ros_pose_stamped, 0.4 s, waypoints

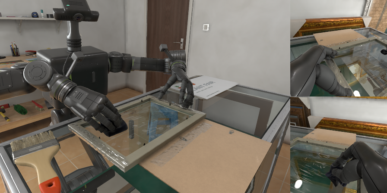R 521 -140 41, 21 59 -78, 97 -5 23, 6, tips 16 34 125, 20 53 126, 6 56 127, -12 52 121, -27 49 109. L 528 103 36, -1 -69 -73, -97 17 -15, 96, tips 17 7 123, 21 -106 124, 4 -106 125, -12 -107 121, -28 -104 102. Camera 904 -424 296, -64 67 -36, 72 70 1
right_pose: {position: {x: 0.5209, y: -0.1404, z: 0.0411}, orientation: {x: -0.658, y: -0.676, z: -0.303, w: 0.137}}
right_gripper: {position: 0.0055}
right_thumb: {thumb_x: 0.0157, thumb_y: 0.0337, thumb_z: 0.1250}
right_index: {index_x: 0.0202, index_y: 0.0529, index_z: 0.1262}
right_middle: {middle_x: 0.0056, middle_y: 0.0556, middle_z: 0.1270}
right_ring: {ring_x: -0.0120, ring_y: 0.0519, ring_z: 0.1205}
right_little: {little_x: -0.0273, little_y: 0.0488, little_z: 0.1094}
left_pose: {position: {x: 0.5277, y: 0.1033, z: 0.0362}, orientation: {x: 0.576, y: -0.729, z: 0.286, w: 0.234}}
left_gripper: {position: 0.0960}
left_thumb: {thumb_x: 0.0166, thumb_y: 0.0072, thumb_z: 0.1226}
left_index: {index_x: 0.0211, index_y: -0.1056, index_z: 0.1242}
left_middle: {middle_x: 0.0040, middle_y: -0.1062, middle_z: 0.1253}
left_ring: {ring_x: -0.0124, ring_y: -0.1072, ring_z: 0.1215}
left_little: {little_x: -0.0281, little_y: -0.1044, little_z: 0.1022}

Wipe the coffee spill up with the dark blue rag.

right_pose: {position: {x: 0.5216, y: -0.1403, z: 0.0393}, orientation: {x: -0.659, y: -0.675, z: -0.303, w: 0.138}}
right_gripper: {position: 0.0000}
right_thumb: {thumb_x: 0.0191, thumb_y: 0.0689, thumb_z: 0.1085}
right_index: {index_x: 0.0194, index_y: 0.0328, index_z: 0.1168}
right_middle: {middle_x: 0.0048, middle_y: 0.0431, middle_z: 0.1205}
right_ring: {ring_x: -0.0116, ring_y: 0.0497, ring_z: 0.1195}
right_little: {little_x: -0.0276, little_y: 0.0489, little_z: 0.1095}
left_pose: {position: {x: 0.5276, y: 0.1019, z: 0.0314}, orientation: {x: 0.576, y: -0.731, z: 0.284, w: 0.233}}
left_thumb: {thumb_x: 0.0131, thumb_y: 0.0062, thumb_z: 0.1227}
left_ring: {ring_x: -0.0140, ring_y: -0.1061, ring_z: 0.1219}
